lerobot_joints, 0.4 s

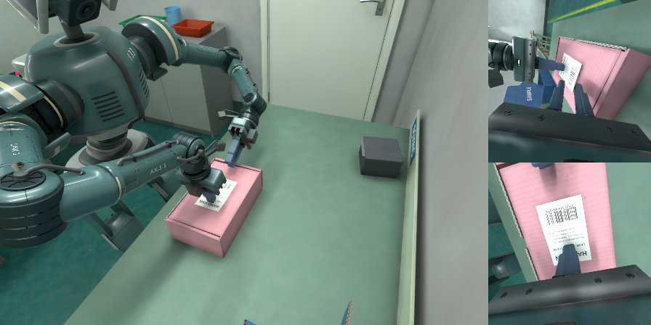R joints 97 31 -112 117 87 -59 -4, 368 -48 98, 2 20 -98, 100 0 2, 0. L joints 39 59 -60 116 117 -43 -156, 367 78 126, 0 -90 -43, 0 43 -90, 20. Torso joints 381. Base. Camera 700 -461 676, -35 66 -66, 90 42 -6
{"right_j1.pos": 96.7, "right_j2.pos": 30.7, "right_j3.pos": -112.0, "right_j4.pos": 117.2, "right_j5.pos": 86.6, "right_j6.pos": -59.2, "right_j7.pos": -4.1, "right_grip.pos": 0, "left_j1.pos": 38.7, "left_j2.pos": 59.3, "left_j3.pos": -60.5, "left_j4.pos": 116.0, "left_j5.pos": 117.4, "left_j6.pos": -42.9, "left_j7.pos": -156.4, "left_grip.pos": 18, "t1.pos": 381.0, "forward.pos": 0.0, "left.pos": 0.0, "turn_left.pos": 0.0}

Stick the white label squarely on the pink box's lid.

{"right_j1.pos": 98.4, "right_j2.pos": 27.8, "right_j3.pos": -110.9, "right_j4.pos": 116.3, "right_j5.pos": 89.1, "right_j6.pos": -59.8, "right_j7.pos": -2.8, "right_grip.pos": 0, "left_j1.pos": 39.2, "left_j2.pos": 72.9, "left_j3.pos": -54.7, "left_j4.pos": 116.5, "left_j5.pos": 129.9, "left_j6.pos": -51.8, "left_j7.pos": -164.1, "left_grip.pos": 46, "t1.pos": 380.4, "forward.pos": 0.2, "left.pos": 0.0, "turn_left.pos": 0.0}
